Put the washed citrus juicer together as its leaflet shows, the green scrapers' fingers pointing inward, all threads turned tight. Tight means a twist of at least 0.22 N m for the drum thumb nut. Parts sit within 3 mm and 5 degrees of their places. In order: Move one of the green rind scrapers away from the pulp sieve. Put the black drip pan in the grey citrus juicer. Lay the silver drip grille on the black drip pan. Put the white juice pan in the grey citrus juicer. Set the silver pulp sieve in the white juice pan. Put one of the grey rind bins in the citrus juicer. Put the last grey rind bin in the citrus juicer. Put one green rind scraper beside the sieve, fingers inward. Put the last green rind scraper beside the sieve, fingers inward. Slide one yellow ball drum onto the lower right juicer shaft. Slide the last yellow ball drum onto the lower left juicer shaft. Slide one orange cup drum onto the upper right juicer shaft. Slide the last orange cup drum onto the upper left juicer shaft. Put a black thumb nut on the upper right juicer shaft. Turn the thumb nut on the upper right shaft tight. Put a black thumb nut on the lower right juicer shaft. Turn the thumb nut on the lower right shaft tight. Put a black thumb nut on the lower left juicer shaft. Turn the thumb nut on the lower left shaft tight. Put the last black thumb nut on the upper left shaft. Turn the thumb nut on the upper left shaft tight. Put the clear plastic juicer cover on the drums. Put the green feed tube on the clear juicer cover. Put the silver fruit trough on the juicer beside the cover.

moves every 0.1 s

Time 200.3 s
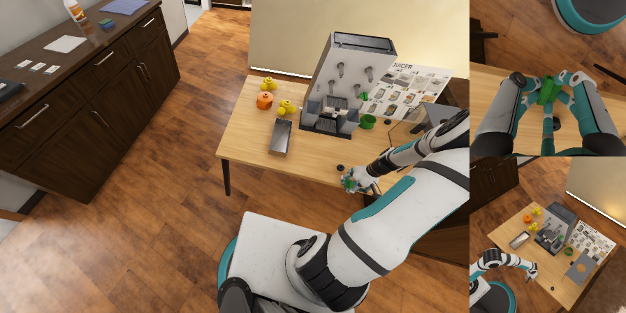C558 R645702336492600502441494580037t500476646i528491648m516522647r483525647l478493646e605557294 E516558

Rm501500500
Rt500499499i500500499m500500499r500500499
Ri500500499m500500499r500500499l499500500
Rt500497500i502499499m501502499r498502500l497499500
Rt500492500i505498499m503505499r496505499l492498500
Rt500487500i509497499m506509499r493508499l486496501
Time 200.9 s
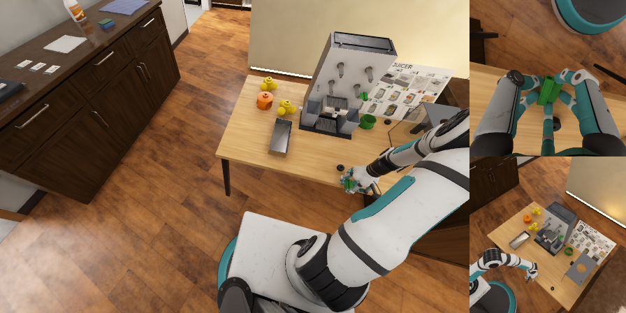C558 R645702336492600502441494580044t500472646i531490647m517524646r482527647l475492645e605557294 E516558

Rt500491500i506498499m505506500r494506499l485495501
Ri502499500m503504501r498502500l486496502
Rt500499501r501498501l489496502
Rl491497502
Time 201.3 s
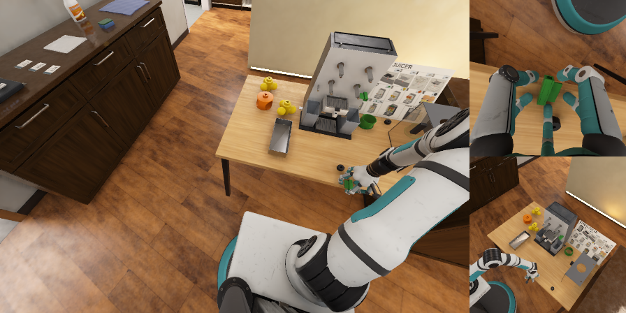C558 R645701336492600502441494580060t500463646i536488646m522530647r477532646l464489645e605557294 E516558

hold
Rl493498503
Rl494498503
hold
Rl495498503
R500498499
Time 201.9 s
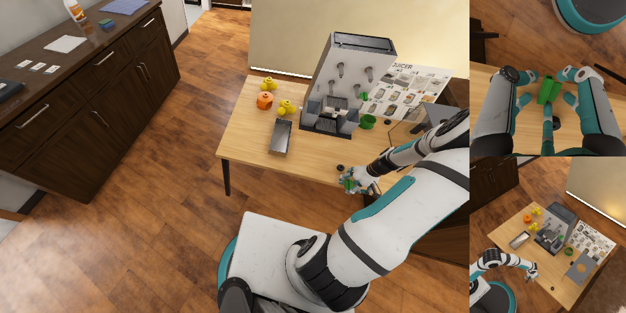C558 R645701336493600502441494580059t500463647i535488646m522530647r478530647l463488646e605557294 E516558

R500495499
R501489499l497499502
R502483499l502501500
R502480499l505502498
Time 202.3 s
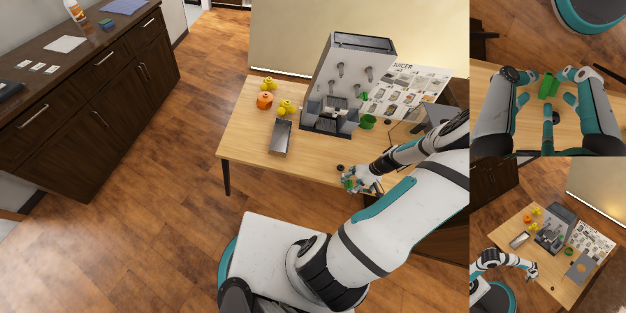C558 R645698335492600502441494580059t500463647i535488646m522530647r478530647l459486649e603554292 E516558

R501481499l505502498
R501483499
R500486499l502501499
R500492499
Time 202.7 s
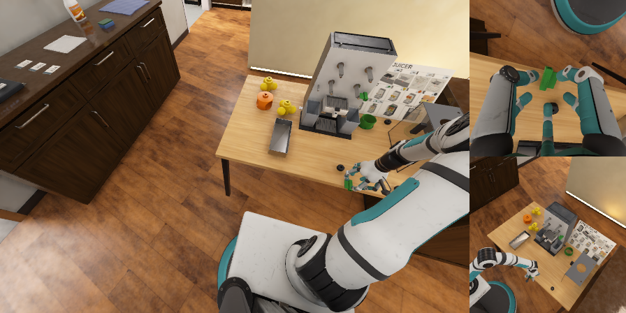C558 R646690335492600502441494580059t500463647i535488646m522530647r478530647l464488647e601551289 E516558

Rl501500500
R500499500
hold
hold
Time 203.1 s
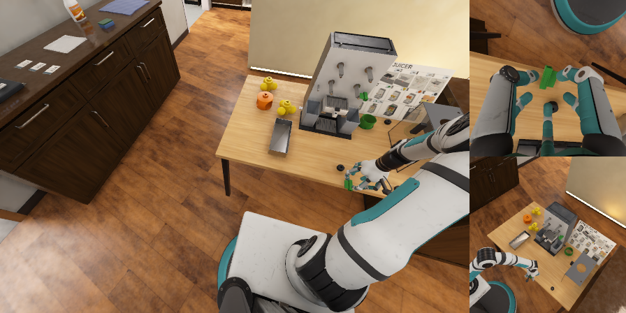C558 R646689335492600502441494580059t500463647i535488646m522530647r478530647l465488647e601551289 E516558

hold
R507499501502498496500t500501500i499500500m499499500r501498500l501501500
R516498504504496492500t500505498i494502498m496495498r504494498l506502498
R525496507506494487500t500502500i499500500m499499500r501498500l502501500
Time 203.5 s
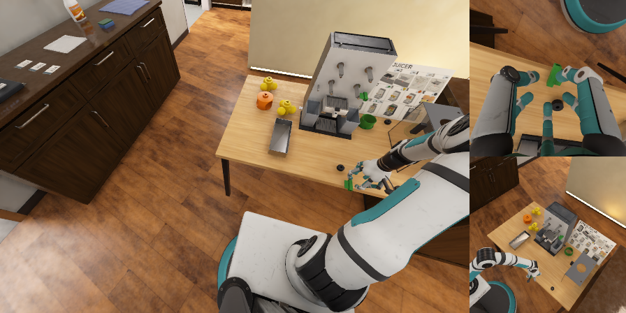C558 R651689337500600506437496577053t500465646i533489646m520528646r480527646l467490646e600550288 E516558

R534495510508492482500t500502499i498501499m498497499r502497499l503501499
R541493513510490478500t500499501i501500501m500501501r499502501l499499501
R545491514511488476500
R547490515511487475500
